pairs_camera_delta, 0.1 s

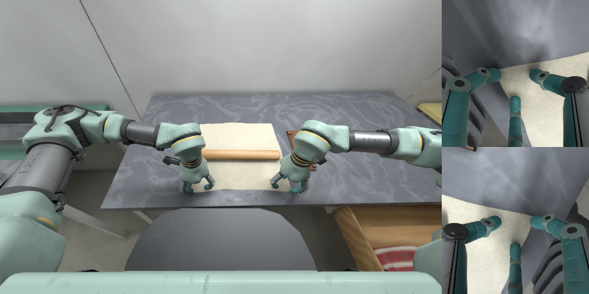R 230 132 567, 0 64 77, -27 74 -62, 46, tips 0 -31 146, 28 16 146, -26 15 146. L -83 134 566, 0 64 77, -25 -75 62, 46, tips 0 31 147, 27 -15 146, -27 -16 146. Base. Head 0 50. Camera 1398, 0 -64 -77

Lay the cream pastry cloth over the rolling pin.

R: position x=+0 y=+4 z=+3 grip=-3 thumb thumb_x=+0 thumb_y=+1 thumb_z=+0 index index_x=-1 index_y=-1 index_z=+0 middle middle_x=+0 middle_y=+0 middle_z=+0 | L: position x=+1 y=+3 z=+4 grip=+1 thumb thumb_x=+0 thumb_y=+0 thumb_z=+0 index index_x=+0 index_y=+0 index_z=+0 middle middle_x=+0 middle_y=+0 middle_z=+0 | base forward=+0 left=+0 turn_left=+0.0
